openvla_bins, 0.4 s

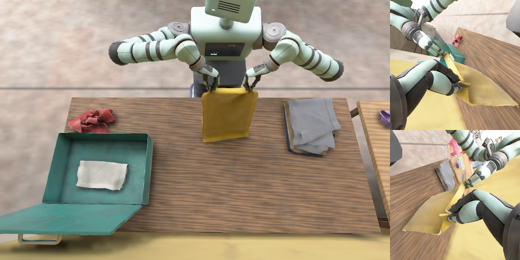R 62 -176 871, 0 67 74, 100 2 -2, 1, tips 12 32 106, 18 46 106, 3 45 107. L 228 -175 870, 1 67 74, 100 -1 -1, 0, tips 12 -34 104, 18 -44 105, 4 -44 106. Base. Camera 1135, -1 -33 -94

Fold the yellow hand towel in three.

128 94 95 122 128 128 0 128 128 128 128 128 128 128 128 128 127 93 94 121 128 128 0 128 128 128 128 128 128 128 128 128 128 128 128
